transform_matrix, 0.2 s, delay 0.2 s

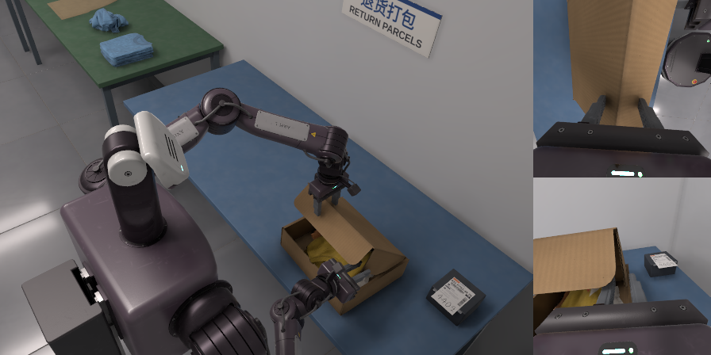R 584 -131 993, 97 -5 -23, -7 -100 -4, 24. L 618 61 1063, 7 0 -100, -100 3 -7, 58. Base. Camera -97 -502 2042, 46 55 -70, 78 -62 4
right matrix: 0.229 -0.067 0.971 0.584 -0.057 -0.997 -0.055 -0.131 0.972 -0.042 -0.233 0.993; gripper: 0.024
left matrix: -0.033 -0.997 0.072 0.618 -0.999 0.033 -0.001 0.061 -0.001 -0.072 -0.997 1.063; gripper: 0.058
base: 0.000 0.000 0.000

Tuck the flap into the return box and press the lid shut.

right matrix: 0.230 -0.067 0.971 0.585 -0.057 -0.997 -0.055 -0.131 0.971 -0.042 -0.233 0.993
left matrix: -0.024 -0.997 0.080 0.618 -1.000 0.024 -0.001 0.062 -0.001 -0.080 -0.997 1.062; gripper: 0.055
